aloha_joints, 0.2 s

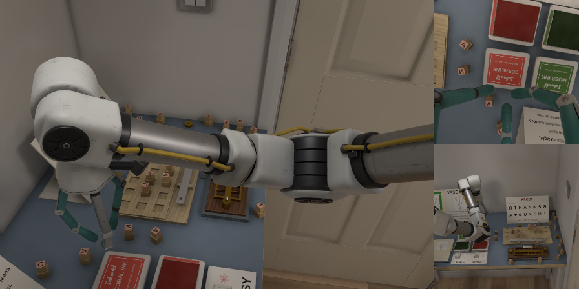R joints 42 16 -42 95 41 -114 -45, 581 -108 146, 0 0 -100, -4 100 0, 23, tips 0 -27 200, 11 7 200, -11 7 200. Torso joints 488. Base. Camera 234 144 691, 35 -68 -64, -87 -49 5
[0.725, 0.287, -0.731, 1.664, 0.721, -1.998, -0.789, 0.13, 0.000, -0.027, 0.200, 0.011, 0.007, 0.200, -0.011, 0.007, 0.200, 0.488, 0.000, 0.000, 0.000]

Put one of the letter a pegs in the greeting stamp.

[0.813, 0.385, -0.904, 1.629, 0.860, -1.851, -1.055, 0.13, 0.000, -0.026, 0.200, 0.011, 0.007, 0.200, -0.011, 0.007, 0.200, 0.489, 0.000, 0.000, 0.000]
